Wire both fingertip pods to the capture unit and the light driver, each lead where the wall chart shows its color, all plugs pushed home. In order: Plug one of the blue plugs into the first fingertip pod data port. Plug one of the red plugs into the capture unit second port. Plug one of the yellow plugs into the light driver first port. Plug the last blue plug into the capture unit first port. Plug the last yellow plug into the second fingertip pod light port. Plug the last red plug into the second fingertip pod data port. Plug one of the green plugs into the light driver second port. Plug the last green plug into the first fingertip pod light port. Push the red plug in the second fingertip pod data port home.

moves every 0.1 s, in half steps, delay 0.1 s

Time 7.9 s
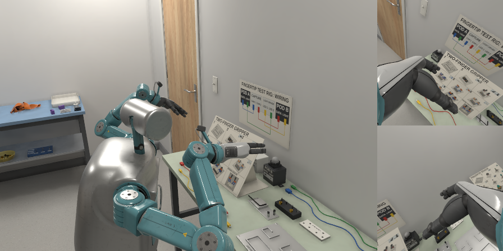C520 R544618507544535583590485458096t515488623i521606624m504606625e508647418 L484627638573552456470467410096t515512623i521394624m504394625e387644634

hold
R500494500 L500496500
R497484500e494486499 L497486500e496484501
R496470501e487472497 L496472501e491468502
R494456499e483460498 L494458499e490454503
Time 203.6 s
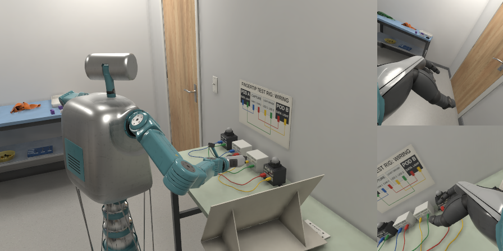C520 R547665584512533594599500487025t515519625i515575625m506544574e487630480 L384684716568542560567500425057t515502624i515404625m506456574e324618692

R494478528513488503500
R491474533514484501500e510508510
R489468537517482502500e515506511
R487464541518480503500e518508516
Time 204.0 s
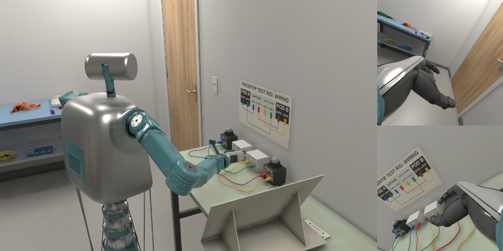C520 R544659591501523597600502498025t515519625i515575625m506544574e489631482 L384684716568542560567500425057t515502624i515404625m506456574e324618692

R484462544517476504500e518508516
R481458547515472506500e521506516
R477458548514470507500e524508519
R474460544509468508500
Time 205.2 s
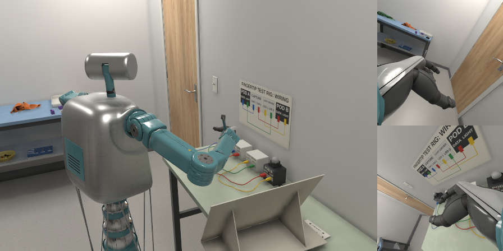C520 R531640612443518580581528551025t515519625i515575625m506544574e506630496 L384684716568542560567500425057t515502624i515404625m506456574e324618692

R526494494464502509500e524472517
R537492485464510509500e521472516
R546490477462518508500
R554488471464526506500
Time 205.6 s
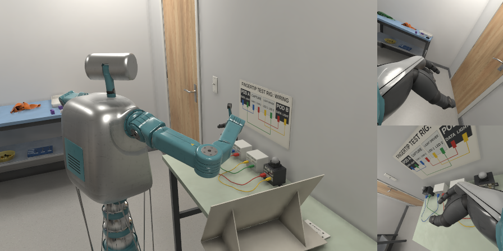C520 R539639609447536577581546535025t515519625i515575625m506544574e511625500 L384684716568542560567500425057t515502624i515404625m506456574e324618692

R560484463465534505500e513470510
R564478455468538505500e512468508
R565472449471542503500e508470504
R564470445476546502500e508474506
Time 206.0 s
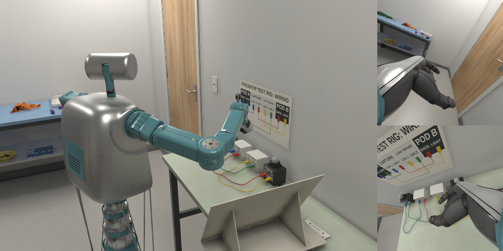C520 R554635600467552578584554500025t515519625i515575625m506544574e513618501 L384684716568542560567500425057t515502624i515404625m506456574e324618692

R561466442480548501500e505474503
R557464440483548501500e504476502
R551462440487546500500e502476499
R545464442489544499500e500482497
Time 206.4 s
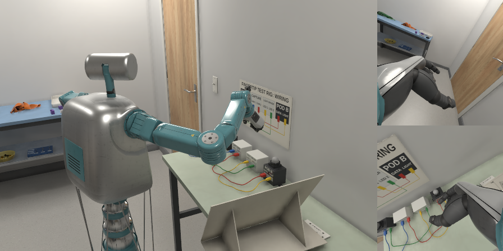C520 R567627586494562578577553464025t515519625i515575625m506544574e514613501 L384684716568542560567500425057t515502624i515404625m506456574e324618692

R537466444492540499500e501486502
R529468450494536499500e501490502
R524472457496532498500e499488496
R519478463497526497500
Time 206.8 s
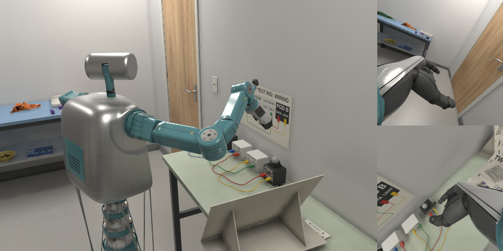C520 R575621575516566574564550442025t515519625i515575625m506544574e514610501 L384684716568542560567500425057t515502624i515404625m506456574e324618692

R514482470499520498500
R509488480500514500500
R504494489500508500500
hold
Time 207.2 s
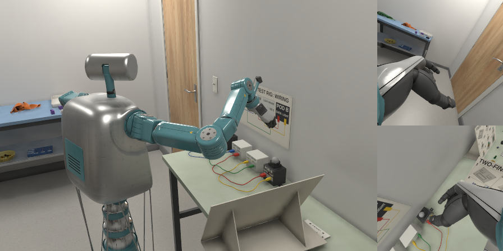C520 R577618570525566571557549435025t515519625i515575625m506544574e514609500 L384684716568542560567500425057t515502624i515404625m506456574e324618692

hold
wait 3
R500500503
hold
hold
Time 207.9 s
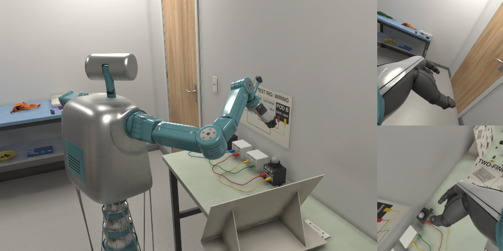C520 R577618570525566571557549435025t515519625i515575625m506544574e514609501 L384684716568542560567500425057t515502624i515404625m506456574e324618692

hold
B498497499
B492491495
B483482491
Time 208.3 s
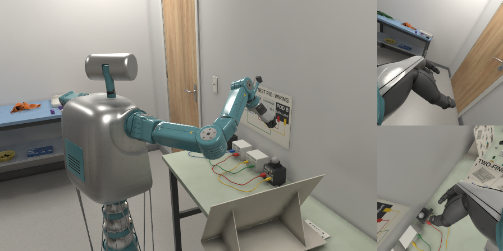C520 R577618568525566571557549434025t515519625i515575625m506544574e513609498 L385684714568543560566500425057t515502624i515404625m506456574e325618690

B476473487
B470466484
B464461481
B460457479
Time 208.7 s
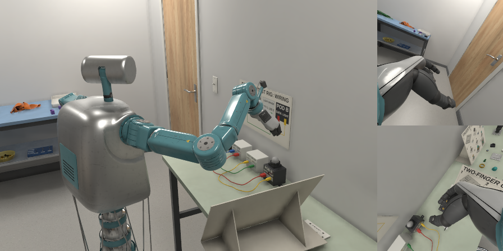C520 R577618539529566570554549431025t515519625i515575625m506544574e509609473 L391684695571542556562500422057t515502624i515404625m506456574e330618674

B458454478
B458453478
B459454478
B461457479
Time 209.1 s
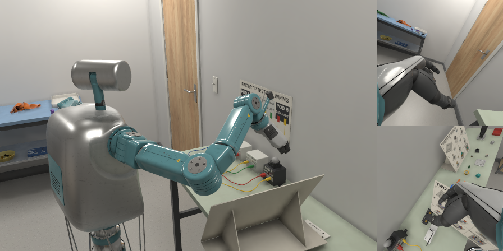C520 R573618499533566568549549428025t515519625i515575625m506544574e501609438 L399684667574542552557500418057t515502624i515404625m506456574e336618651

B464461481
B469466483
B475472486
B482480490
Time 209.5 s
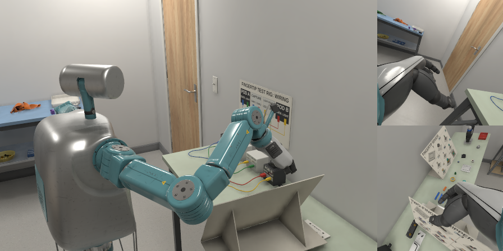C520 R568618468537566566545549426025t515519625i515575625m506544574e493609411 L403684645577542548552500415057t515502624i515404625m506456574e340618633

B489489494
hold
hold
hold
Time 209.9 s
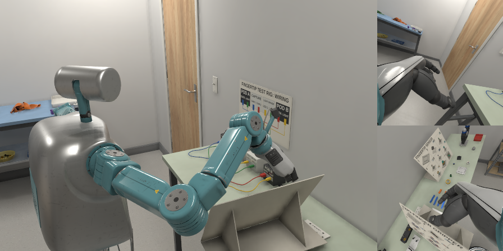C520 R566618463538566565544549425025t515519625i515575625m506544574e491609406 L403684642578542547552500414057t515502624i515404625m506456574e340618630

hold
hold
hold
hold
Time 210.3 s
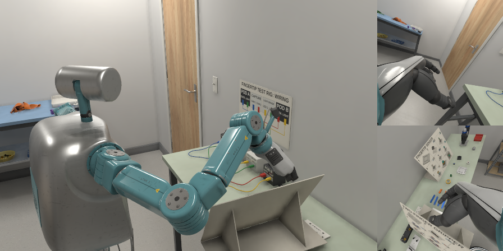C520 R567618463538566565544549425025t515519625i515575625m506544574e491609407 L404684642578542547552500414057t515502624i515404625m506456574e340618630

hold
Lt500506499i501492497m500498507
Lt498518495i503480492m499485526
Lt501527489i505472486m498447540
Lt502527484i505474485m498424528
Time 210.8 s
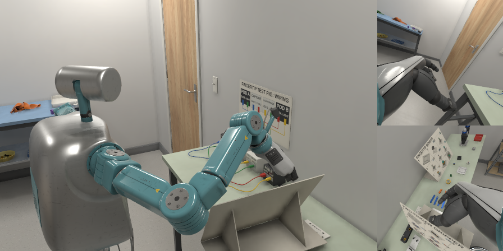C520 R567618463538566565544549425025t515519625i515575625m506544574e491609406 L404684642578542547552500414088t514518620i517386618m505443601e340618630

Lt501518486m499427507
Li502493494
Lt499503496
hold
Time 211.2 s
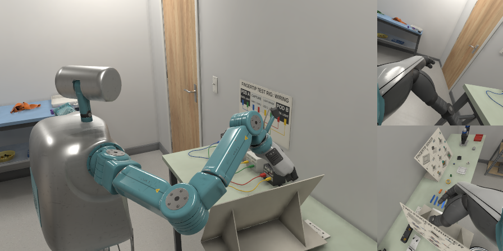C520 R566618463538566565544549425025t515519625i515575625m506544574e491609406 L404684642578542547552500414096t515536607i521371607m504371609e340618630

Rt500499500
Rt500495500i500506501m500500506
Rt500485501i502515502m499506525
Rt500476500i505525500m498530545
Rt500475499i505523498m499555544
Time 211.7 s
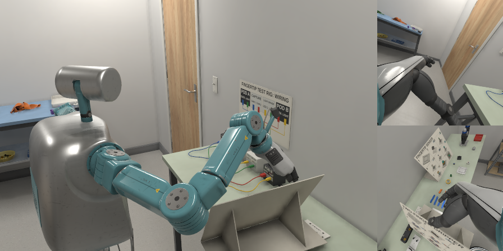C520 R566618463538566565544549425048t515506626i519592627m505547599e491609406 L404684642578542547552500414096t515536606i521371607m504370608e340618630

Rt500482497i502514497m502554526
Rm499533507
Rm499517499
hold
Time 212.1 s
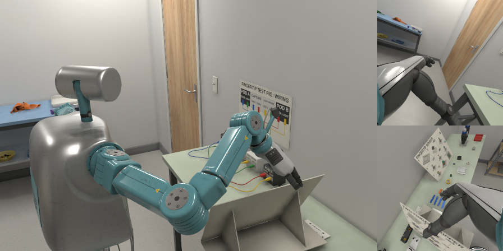C520 R567618463538566565544549425096t515489623i521604625m505601626e491609406 L404684642578542547552500414096t515536606i521371607m504370608e340618630

hold
hold
R497508505494504499500t500509502i500496501m500495501
R493518514489508499500t500515502i500490501m500489501
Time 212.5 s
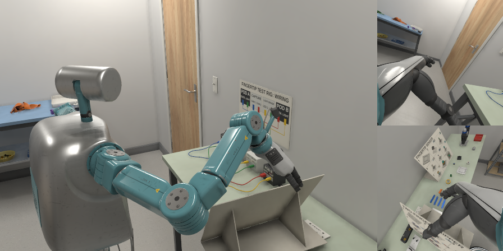C520 R566619463538567564543548424096t515489623i521603625m504606625e491609407 L404684642578542547552500414096t515536606i521371607m504370608e340618630

R486534524482512500500t500516501i500489500m500488500
R483544530476516499500t500512500m500489499
R481552534475518498500t500510500i501493499m500489500
R483556532476516499500t500512500i501489500m500488500
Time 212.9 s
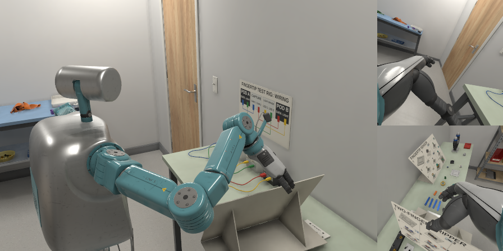C520 R563628468545575548535535413069t515507624i521591625m504591625e496613412 L404684642578542547552500414096t515536606i521371607m504370608e340618630

R488552523482512500500t500512500i500487500m500488500
R493542514489508499500t500504500i500488500m500488500
R495528507t500502500i500495500m500495500
R500514503498500501500t500502500i500496500m500496500
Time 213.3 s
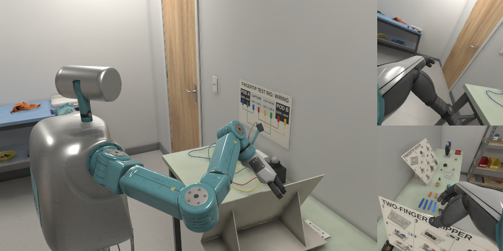C520 R561637472549579538529526408046t515516625i521577625m504577625e499616417 L404684642578542547552500414096t515536606i521371607m504370608e340618630

hold
Ri500497500
Rt501508499i500493499m500496499
Rt500502500i500499500m500499500
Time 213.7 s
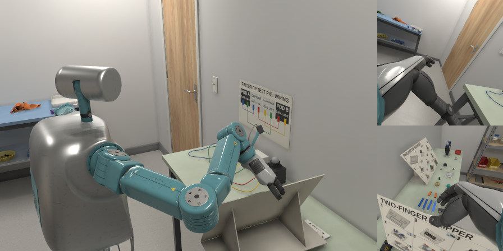C520 R562637472548579538529526408040t515519624i521574625m505575625e500616417 L404684642578542547552500414096t515536606i521371607m504370608e340618630

R498500501t500499500i500501500
R498508507
R496520514t500502500i500498500m500498500
R494534521t500505500i500495500m500495500
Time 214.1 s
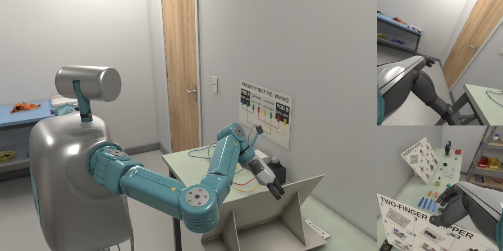C520 R561639473548579538529526408040t515519624i521574625m505574625e500617418 L403684642578542547552500414096t515536606i521371607m504370608e340618630

R493540526
R493540526t500505500i500496500m500495500
R493538524i500499500m500499500
R494528515t501512498i500493499m500497499
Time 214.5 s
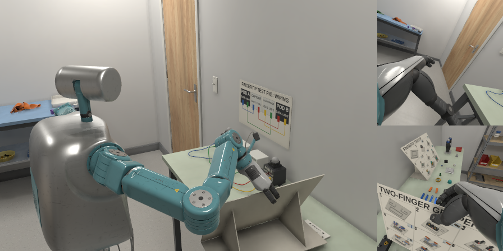C520 R560648479548579538529526408028t515525624i521569625m505569625e501621420 L404684642578542547552500414096t515536606i521371607m504370608e340618630

R496518511t500501500i500499500m500499500
Rt500508498i500494499m500496499
R498504501t499496501i500502501m500499501
hold
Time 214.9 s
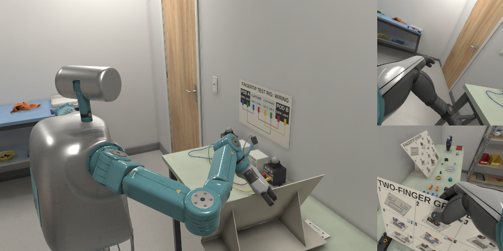C520 R559650480548579538530526408019t516531623i521564625m505566625e501622421 L404684642578542547552500414096t515536606i521371607m504370608e340618630

Rt500501501i500497501m499497501
Rt500504500i500495500m500495500
Rt500505500i500494500m500494500
Rt500505500i500493500m500494500
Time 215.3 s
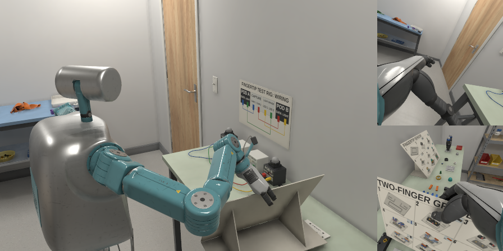C520 R559651480548579538529526408014t515532624i521562626m504562626e501622421 L404684642578542547552500414096t515536606i521371607m504370608e340618630

Rt500504500i500494500m500494500
Rt500504500i500493500m500494500
Ri500493500m500494500
Rt500499500m500494500
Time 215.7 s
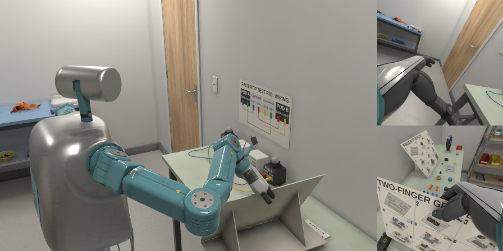C520 R559650480548579538530526408004t515535625i521554626m504555626e501622421 L403684642578542547552500414096t515536606i521371607m504370608e340618630

Rt500504499i500496498m500499499
Rt501514495i499491495m500497497
Rt503526489i498485492m500495495
Rt504531485i498481490m500492495
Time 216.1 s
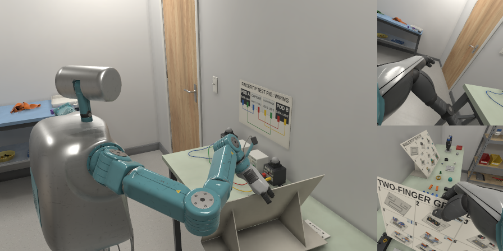C520 R559651480548579538529526408000t515539624i520552625m504552624e501622421 L404684642578542547552500414096t515536606i521371607m504370608e340618630

Rt504528486i499480489
Rt504527487i501479489
hold
R500498500
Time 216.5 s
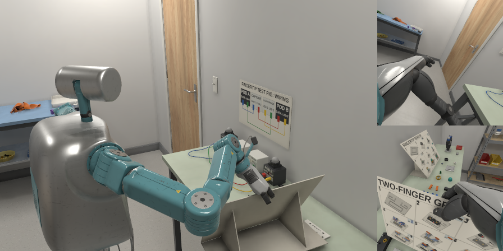C520 R559651480548579538529526408000t516540623i522552625m503551623e501622421 L404684642578542547552500414096t515536606i521371607m504370608e340618630

hold
hold
hold
R502498499
hold
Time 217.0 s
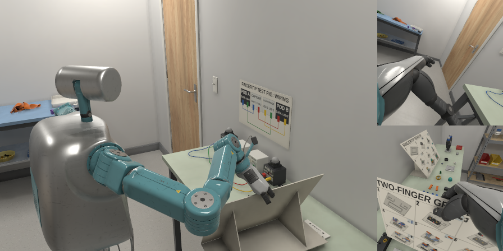C520 R559650480548579538529526408000t516540623i522552625m503551623e501622421 L404684642578542547552500414096t515536606i521371607m504370608e340618630

hold
R500498500
hold
R498498501
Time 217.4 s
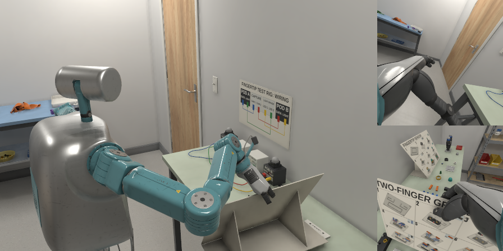C520 R559650480548579538529526408000t516540623i522552625m503551623e501622421 L404684642578542547552500414096t515536606i521371607m504370608e340618630

R497496505
R496492514
R492484525t502526488i497480490m502492496e513494523
R488478536
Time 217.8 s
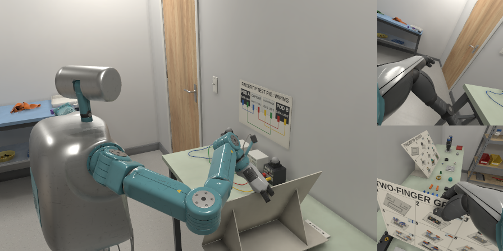C520 R558649483548579538529526408000t516540623i522551625m504552624e503622424 L404684642578542547552500414096t515536606i521371607m504370608e340618630

R486468540
R486462540
R490448532e517470527
R492438522t503528487i498483491m499491495e514440517
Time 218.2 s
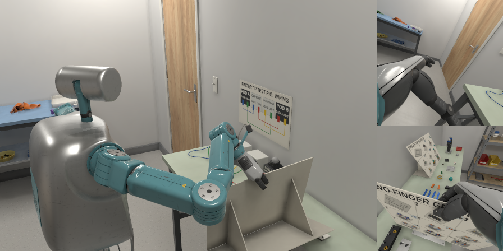C520 R556641491548579538529526408000t515539624i522550624m506552624e507619431 L404684642578542547552500414096t515536606i521371607m504370608e340618630

R495430509e508430506
R497432503500498500500e502434499
R500448500e500454500
R500464500e499470498
